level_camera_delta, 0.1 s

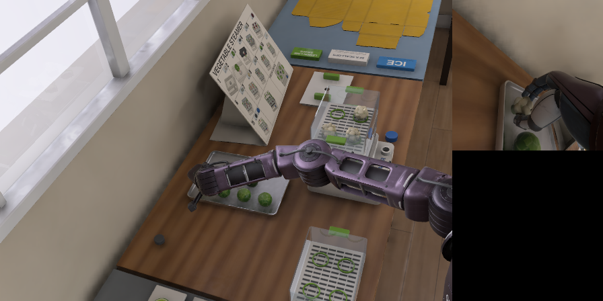R -195 1026 971, 13 94 32, -61 -18 77, 32, tips 13 16 104, 20 60 105, 6 60 105, -8 34 52, -17 33 47. Base. Camera 1057, -9 67 73, 99 13 0

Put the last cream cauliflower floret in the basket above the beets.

R500499499500499500485t500510499i500496499m500494498r500500498l500500498 B500500500
